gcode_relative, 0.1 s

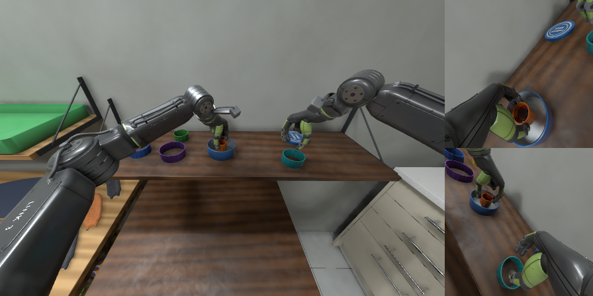R 539 -242 1168, -1 0 -100, 91 42 -1, 38, tips 15 20 124, 24 73 125, 6 73 125, -10 41 66, -21 39 60. L 613 7 1119, -2 -2 -100, -92 39 1, 39, tips 16 -19 124, 24 -73 125, 7 -71 125, -10 -43 56, -22 -42 51. Base. Head 0 35. Camera 113 -2 1445, 82 0 -58, 0 -100 0

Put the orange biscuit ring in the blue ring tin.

T2 G91 G1 X-0.4 Y-0.1 Z-2.7 A0.0 B0.0 C0.0 S24.0
